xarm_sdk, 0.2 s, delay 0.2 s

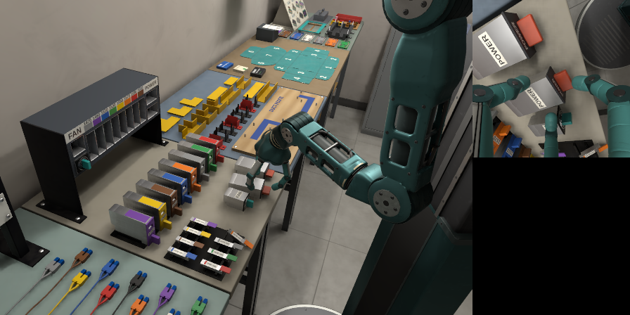R 245 -237 46, 17 -5 -98, -20 98 -8, 64, tips 0 -41 153, 34 20 152, -35 20 152. Base. Camera 395 551 684, -8 -81 -58, -100 4 7
arm.set_servo_cartesian([244.5, -236.8, 45.9, -175.1, 8.8, -167.5])
arm.set_gripper_position(366)
arm.move_thumb(0.0, -40.5, 152.5)
arm.move_index(34.4, 19.9, 152.3)
arm.move_middle(-34.7, 20.0, 152.2)
base.move(0.0, 0.0, 0.0)

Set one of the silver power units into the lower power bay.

arm.set_servo_cartesian([244.3, -236.9, 27.9, -174.8, 8.5, -167.0])
arm.set_gripper_position(387)
arm.move_thumb(0.0, -41.9, 152.3)
arm.move_index(36.7, 21.0, 152.2)
arm.move_middle(-36.2, 21.3, 152.1)
base.move(0.1, 0.0, 0.0)
